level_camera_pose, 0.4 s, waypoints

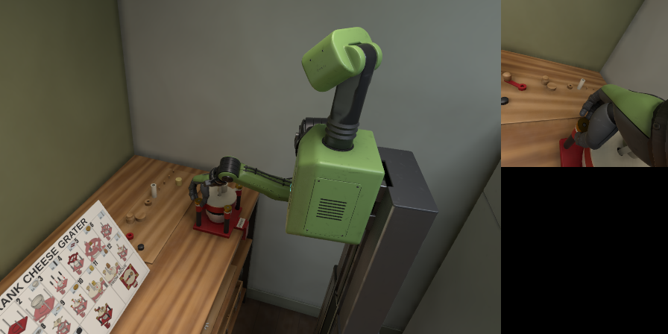R -119 850 1023, -14 99 -7, -65 -4 76, 32, tips 15 24 124, 23 71 125, 6 72 125, -10 40 65. Base. Camera 1849, 5 56 83, 100 -9 0
R470713506486599493435496576032t500500500i500500500m500500500r500500500 B500500500

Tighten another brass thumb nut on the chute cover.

R470713506498600504420496560037t499495501i500501500m500501500r500500501
